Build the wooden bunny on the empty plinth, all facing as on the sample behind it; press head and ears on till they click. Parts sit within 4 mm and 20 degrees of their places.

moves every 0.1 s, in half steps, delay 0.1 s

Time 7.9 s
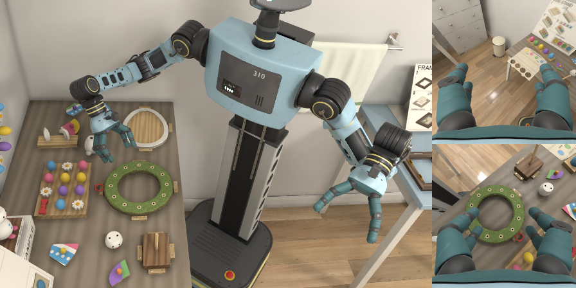C543 R452735479549578462441498419079t519452631i519548631m481548631r481452631e463710562 L598677383453557433418499557112t519566631i519434631m481434631r481566631e647709454

R414550606513510511500
R414550606512510513500
R415550604512510513500
R417550605513510511500
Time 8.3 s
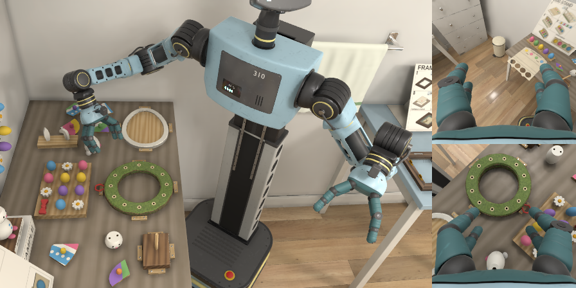C543 R438743496542583464437499423079t519452631i519548631m481548631r481452631e466707571 L598677383453557433418499557112t519566631i519434631m481434631r481566631e647709454

R418550601513510511500
R425546595511510511500
R438538577509508510500
R454528557508506507500
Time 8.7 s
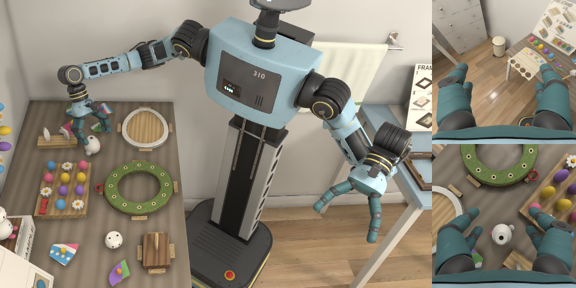C543 R425751512536587467433500426079t519452631i519548631m481548631r481452631e467704575 L598677383453557433418499557112t519566631i519434631m481434631r481566631e647709454

R474516535
hold
hold
hold
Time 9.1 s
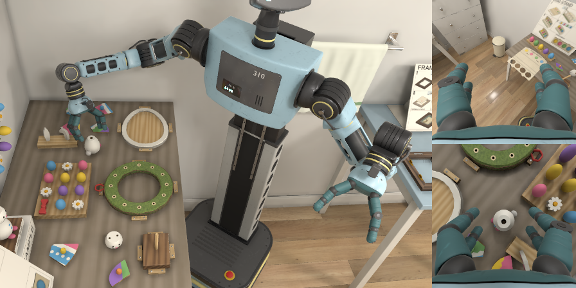C543 R420753517533589468431500427079t519452631i519548631m481548631r481452631e466703576 L598677383453557433418499557112t519566631i519434631m481434631r481566631e647709454

hold
R499518502t500505500i500495500m500495500r500505500
R499538504
R500556504i500495500m500495500r500505500
R500562504t500505500i500495500m500495500r500505500
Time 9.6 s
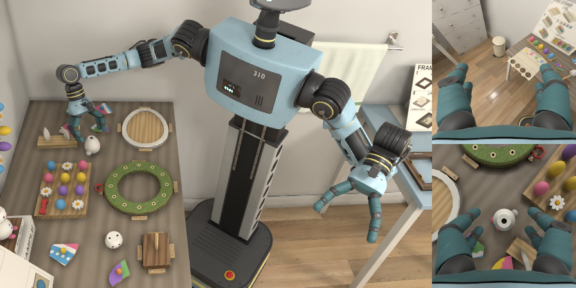C543 R420756518533589469431500427073t519456631i519545631m481545631r481455631e466703575 L598677383453557433418499557112t519566631i519434631m481434631r481566631e647709454

R501558503t500505500i500492500m500492500r500508500
R501546503t500519498i500472496m500472496r500528496
R502530501t500507499i500489499m500489499r500511499
Rt500497500i500505500m500505500r500495500
